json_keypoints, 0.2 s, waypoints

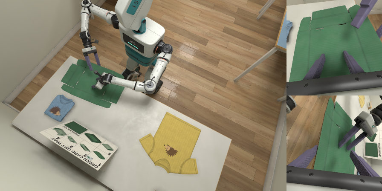R 423 -197 64, 43 63 -65, 72 19 66, 114. L 522 -117 24, 16 -61 -78, -97 -25 0, 65. Base. Camera 748 524 1196, -30 -20 -93, -60 80 3
{"right": {"points": [371.4, -272.5, 142.5, 374.4, -210.1, 20.2, 471.2, -184.3, 108.8]}, "left": {"points": [503.3, -43.4, 116.9, 481.0, -127.0, 23.6, 563.0, -106.0, 23.6]}, "base": [0.0, 0.0, 0.000]}

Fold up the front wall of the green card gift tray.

{"right": {"points": [379.4, -270.1, 155.8, 383.4, -207.0, 34.2, 479.1, -182.1, 122.6]}, "left": {"points": [501.9, -44.2, 111.4, 479.2, -126.8, 17.2, 561.7, -105.8, 17.4]}, "base": [0.1, 0.0, 0.000]}
